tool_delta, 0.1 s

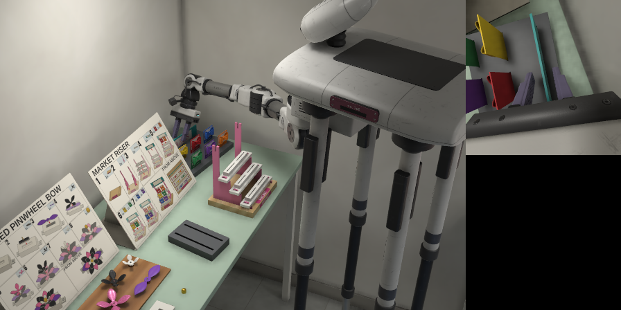R -215 1271 2117, -28 87 -41, -83 0 56, 33. Base. Camera 2113, 0 54 84, 100 0 0

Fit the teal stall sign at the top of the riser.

R500501516500500500500
